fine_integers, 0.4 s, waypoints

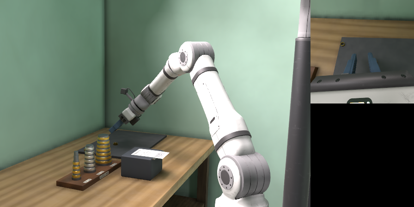R 657 -379 90, 71 12 -70, 17 -99 0, 29. Base. Camera -77 1003 465, 36 -92 -17, -93 -37 2
65685,-37852,9005,-28219,-2424,-11907,2853,0,0,0

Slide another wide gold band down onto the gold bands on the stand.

66437,-41668,6225,-28248,-2387,-11967,2853,24,2,0
